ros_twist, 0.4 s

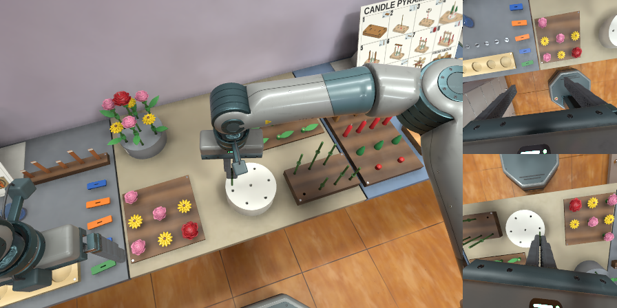R 582 18 162, 0 2 -100, 26 96 2, 5. L 442 355 244, 0 0 -100, 0 -100 0, 128. Base. Camera 298 90 793, 47 -12 -88, -29 -96 -2

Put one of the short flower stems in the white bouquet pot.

right_twist: {linear: {x: -0.014, y: 0.004, z: -0.015}, angular: {x: 0.00, y: 0.01, z: 0.00}}
right_gripper: {position: 0.000}
left_twist: {linear: {x: 0.000, y: 0.000, z: 0.000}, angular: {x: 0.00, y: 0.00, z: 0.00}}
left_gripper: {position: 0.128}
cmd_vel: {linear: {x: 0.000, y: 0.000}, angular: {z: 0.000}}
